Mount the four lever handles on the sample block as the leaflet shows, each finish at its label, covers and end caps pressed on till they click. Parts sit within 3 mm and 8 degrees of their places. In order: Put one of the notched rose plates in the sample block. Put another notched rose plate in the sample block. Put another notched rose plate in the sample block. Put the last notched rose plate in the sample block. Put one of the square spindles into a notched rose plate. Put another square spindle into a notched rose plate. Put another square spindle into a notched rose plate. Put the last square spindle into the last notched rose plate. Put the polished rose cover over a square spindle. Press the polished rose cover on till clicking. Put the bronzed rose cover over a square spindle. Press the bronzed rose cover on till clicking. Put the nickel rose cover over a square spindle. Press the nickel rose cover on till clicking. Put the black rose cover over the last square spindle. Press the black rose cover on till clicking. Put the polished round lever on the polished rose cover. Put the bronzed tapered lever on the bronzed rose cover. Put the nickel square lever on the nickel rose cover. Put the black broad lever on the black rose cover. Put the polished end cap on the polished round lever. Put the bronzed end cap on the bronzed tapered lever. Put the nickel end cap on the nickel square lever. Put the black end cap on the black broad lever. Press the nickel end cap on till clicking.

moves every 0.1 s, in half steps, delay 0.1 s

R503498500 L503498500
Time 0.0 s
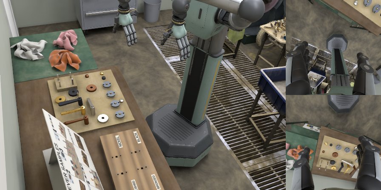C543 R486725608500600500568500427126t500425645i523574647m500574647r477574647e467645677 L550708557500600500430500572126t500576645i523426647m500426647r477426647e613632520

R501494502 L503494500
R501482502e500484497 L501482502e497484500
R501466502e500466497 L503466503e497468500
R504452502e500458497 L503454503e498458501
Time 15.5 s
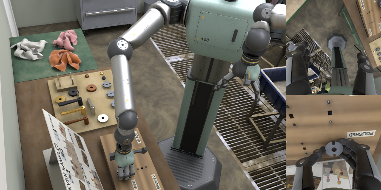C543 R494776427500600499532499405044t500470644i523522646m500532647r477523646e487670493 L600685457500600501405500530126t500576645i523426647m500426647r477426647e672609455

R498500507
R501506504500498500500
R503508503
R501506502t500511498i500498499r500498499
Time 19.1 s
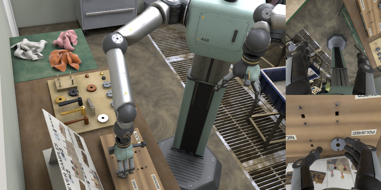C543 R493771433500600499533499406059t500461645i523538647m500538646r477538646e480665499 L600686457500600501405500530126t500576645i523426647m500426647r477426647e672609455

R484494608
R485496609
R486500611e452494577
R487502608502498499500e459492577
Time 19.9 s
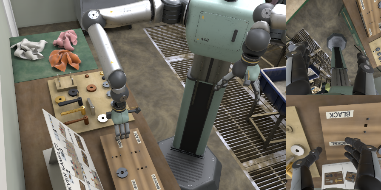C543 R487770479500600499534499406060t500460645i523538647m500538646r477539646e456662536 L599685457500600501405500530126t500576645i523426647m500426647r477426647e672609455

R487506608501498502500
R486508611
R487508608
R485508609
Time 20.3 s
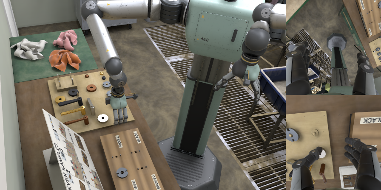C543 R484771503500600499535499406060t500460645i523538647m500538646r477539646e453663559 L599685457500600501405500530126t500576645i523426647m500426647r477426647e672609455

R487510608
R487512605
R489512586
R493512565
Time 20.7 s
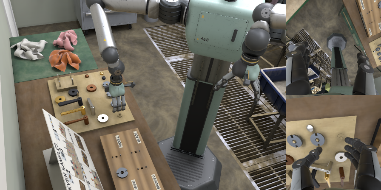C543 R481774526500600499535499406060t500460645i523538647m500538646r477539646e455661583 L599685457500600501405500530126t500576645i523426647m500426647r477426647e672609455

R498510542
R498508527e508502522
R500506516e504504512
R501504507e503502503
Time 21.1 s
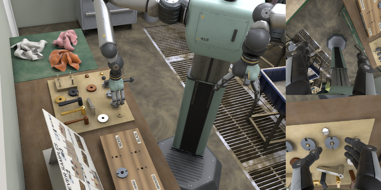C543 R480777536500600499535499406060t500460645i523538647m500538646r477539646e458660593 L599685457500600501405500530126t500576645i523426647m500426647r477426647e672610455

Re500500497
R501500502500498500500
hold
hold
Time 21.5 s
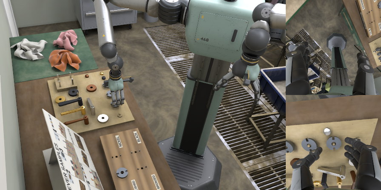C543 R480777537500600499535499406060t500460645i523538647m500538646r477539646e459660593 L599685457500600500405500530126t500576645i523426647m500426647r477426647e672609455

hold
hold
R503498500
R504498499
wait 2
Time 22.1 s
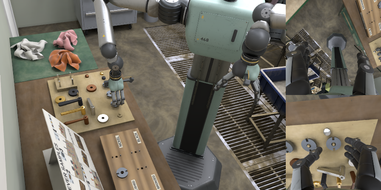C543 R480777537500600499535499406060t500460645i523538647m500538646r477539646e459660593 L599685457500600500405500530126t500576645i523426647m500426647r477426647e672609455

hold
R504510502501502502500
R503522500
R501526502
R501524502
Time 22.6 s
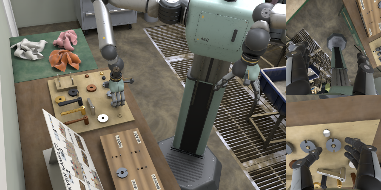C543 R480780537500600500535500406060t500460645i523538647m500538646r477539646e458661590 L599685457500600500405500530126t500576645i523426647m500426647r477426647e672609455

R504518502
R503508500
R503502500
R501500502
